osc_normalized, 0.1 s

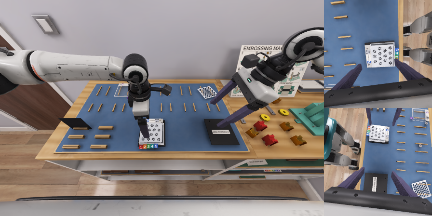R 405 -218 1020, 2 34 -94, 100 -6 0, 102. L 411 68 945, 3 0 -100, -100 -6 -3, 124. Base. Head 0 50. Camera 147 0 1355, 64 0 -77, 0 -100 0

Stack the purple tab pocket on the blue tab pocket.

[0.116, 0.080, -0.035, 0.002, -0.009, -0.077, 0.03, 0.091, 0.053, 0.000, -0.008, -0.030, 0.110, -0.96, 0.000, 0.000, 0.000, 0.000, 0.000]
